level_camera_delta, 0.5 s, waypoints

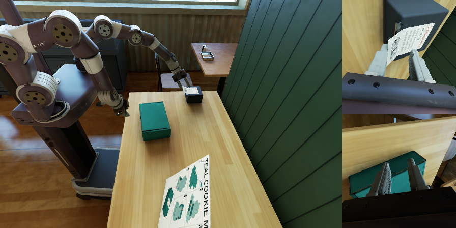R -232 629 667, 13 88 46, -26 -42 87, 35. L 128 665 969, 52 80 -30, 85 -53 6, 42. Base. Camera 1545, 2 69 72, 100 -3 0

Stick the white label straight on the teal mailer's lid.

R500499499 L502496500500500500500 B500500500
